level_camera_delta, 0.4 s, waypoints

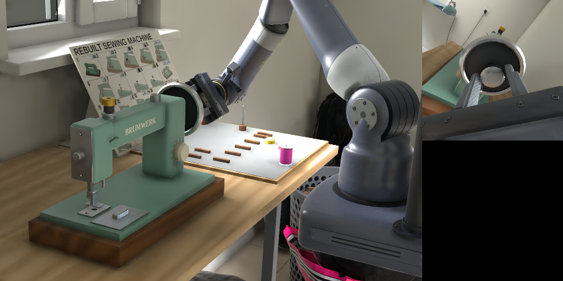R -41 373 1460, -47 1 -88, -54 -79 28, 44. Base. Camera 558, 1 29 96, 100 -4 0

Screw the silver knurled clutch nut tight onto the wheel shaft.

R499502499524500545500 B500500500
